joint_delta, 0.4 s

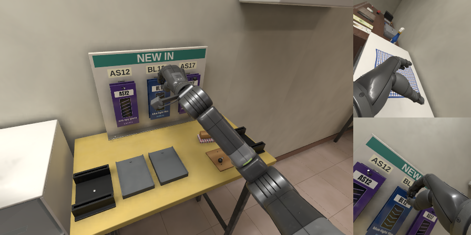R joints 55 32 -27 99 4 -48 38, 698 -244 249, 82 1 -57, 57 0 82, 7, tips 15 34 124, 24 55 125, 6 58 126, -10 43 56, -22 42 51. L joints 51 41 -39 118 -17 -97 146, 594 319 220, 98 -1 -18, -1 -100 1, 96, tips 15 12 123, 21 -105 124, 4 -106 126, -13 -107 122, -28 -105 102. Torso joints 235. Base. Head -24 29. Camera 125 -37 502, 75 -36 -56, -40 -91 4

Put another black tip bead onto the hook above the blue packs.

R500500500500500500500503t500499500i500502500m500501500r500500499l501500500 L500500500500500500500499t500500500i500499500m500501500l500500500 B500500500
